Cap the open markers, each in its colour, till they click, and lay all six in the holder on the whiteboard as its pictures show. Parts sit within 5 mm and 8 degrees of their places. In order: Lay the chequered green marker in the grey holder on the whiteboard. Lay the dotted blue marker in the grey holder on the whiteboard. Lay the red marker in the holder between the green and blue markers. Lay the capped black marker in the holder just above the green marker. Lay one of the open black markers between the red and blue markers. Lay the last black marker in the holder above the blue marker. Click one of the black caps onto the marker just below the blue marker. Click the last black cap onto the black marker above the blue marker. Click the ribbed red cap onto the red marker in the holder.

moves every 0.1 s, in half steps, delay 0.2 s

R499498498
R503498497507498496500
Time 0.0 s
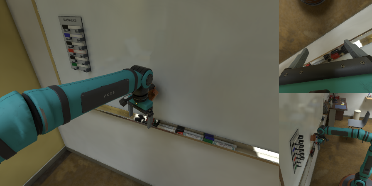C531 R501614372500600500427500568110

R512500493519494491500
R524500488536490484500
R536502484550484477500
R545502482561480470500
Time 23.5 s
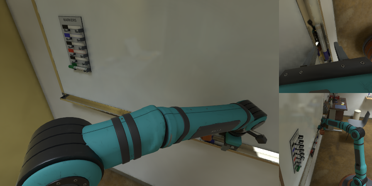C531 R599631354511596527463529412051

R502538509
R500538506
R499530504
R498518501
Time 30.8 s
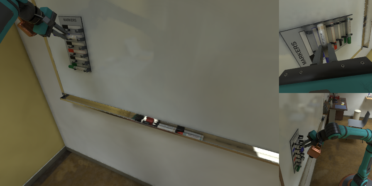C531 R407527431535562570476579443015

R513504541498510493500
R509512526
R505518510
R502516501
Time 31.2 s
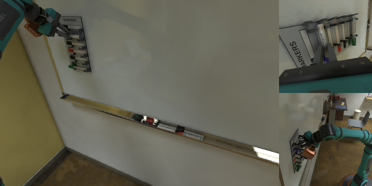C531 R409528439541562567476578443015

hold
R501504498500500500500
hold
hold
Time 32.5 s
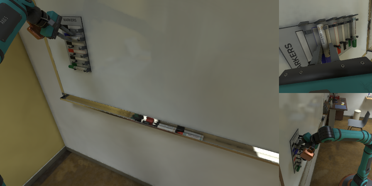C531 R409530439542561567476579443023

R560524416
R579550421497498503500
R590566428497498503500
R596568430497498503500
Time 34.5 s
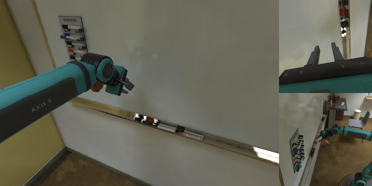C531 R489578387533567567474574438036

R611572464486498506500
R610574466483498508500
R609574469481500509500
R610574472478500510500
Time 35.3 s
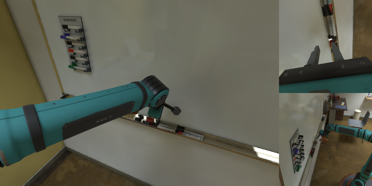C531 R528604376524582553469558425036

R594572486467500513500
R580562490471500512500
R560546493478500510500
R542532493483500508500
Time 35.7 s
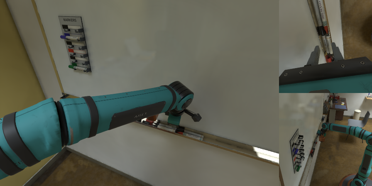C531 R546618373515592536464539415036

R522516496
hold
hold
hold
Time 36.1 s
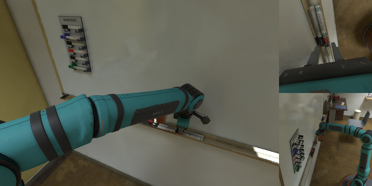C531 R553624372511596527463529412036

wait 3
R498498501
R495498503
hold
hold
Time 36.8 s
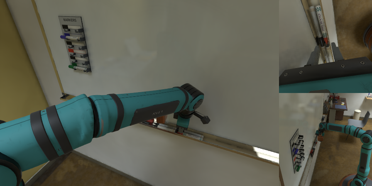C531 R553624372511596527463529412036

hold
R499512498
R499526498
R499540496
R499544496
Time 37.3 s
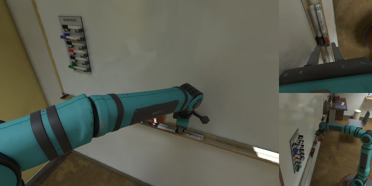C531 R553624372511596527463530412036

R499546498
R499546498
R508532494
R519514487
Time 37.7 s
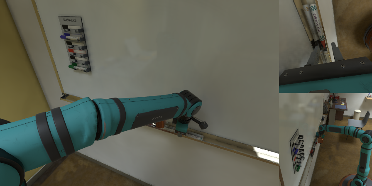C531 R553632372511596527463530412036

R535502481
R549500477
R564500473
R574500470
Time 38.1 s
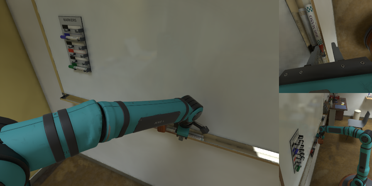C531 R556636370511595528463530412036

R574500468
R567498470
R555486477
R547474482
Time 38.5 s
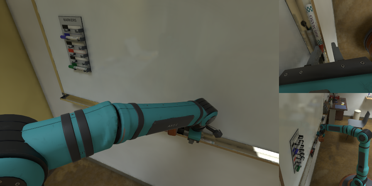C531 R566636366511595528463530412036

R548468487
R551470490
R546480493
R535484494
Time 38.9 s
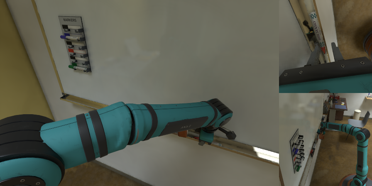C531 R578633361511596528463530412036

hold
hold
hold
R498496499
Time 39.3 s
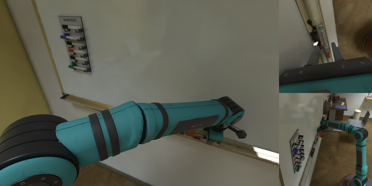C531 R585631360511596527463529412036

hold
R500500500
R501512502
R503526505
R504536507
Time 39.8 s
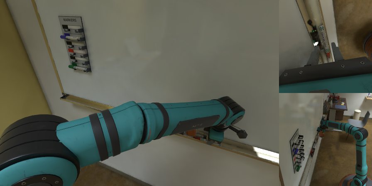C531 R585631360511596527463530412036

R505536506
R501530504
R499520502
hold
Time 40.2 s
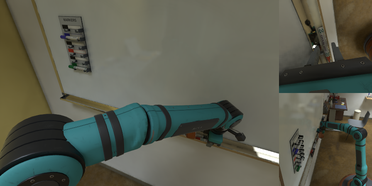C531 R586635361511596527463530412036

R498502499
hold
R498498499500500500482
hold
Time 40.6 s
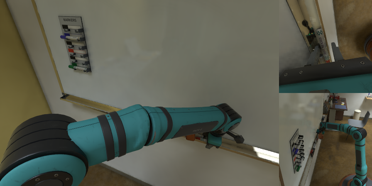C531 R586639361511596527463530412036

hold
hold
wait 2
R497480497498500499480
R495462494
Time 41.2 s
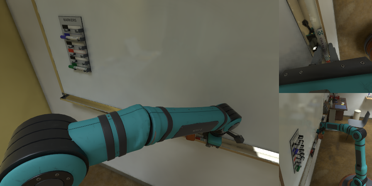C531 R586639362511596527463530412020

R495440494
R488418492503500497500
R457404496514500494500
R424418503524500488500
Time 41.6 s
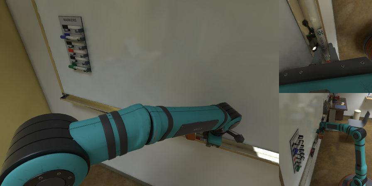C531 R586638361510596526463528411020

R397432511531500486500
R381432515534500485500
R376432518533500487500
R375432520531500488500
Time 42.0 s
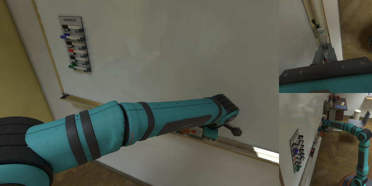C531 R576623362516591537465540416015

R376434524528500489500
R376434526524500490500
R375436528521498492500
R375438530521498494500
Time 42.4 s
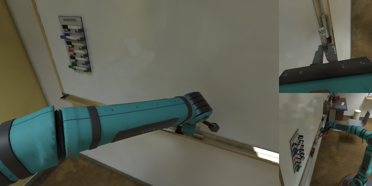C531 R554611366523581553469558425015

R373440534518498495500
R375440536516500494500
R374440538512500495500
R376440539509498496500
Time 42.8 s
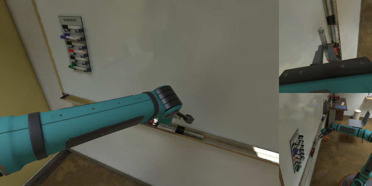C531 R533601371527573563472568433015

R376444541509498498500
R377446543507498498500
R376446545
R376446545
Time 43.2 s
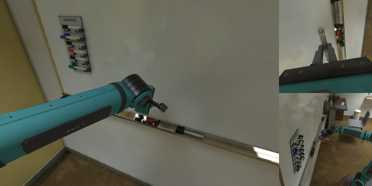C531 R511591379529568567474573437015

R378446547502498501500
R377448549
R378446552
R378448552502500501500
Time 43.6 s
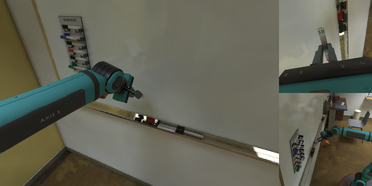C531 R489582387530567568475575438015

R378448552
R378448554
R379448556502498499500
R381448559
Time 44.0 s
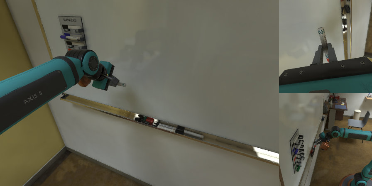C531 R468573396530566569474575439015

R381450559504498499500
R382450561
R382448561
R383450564502500499500
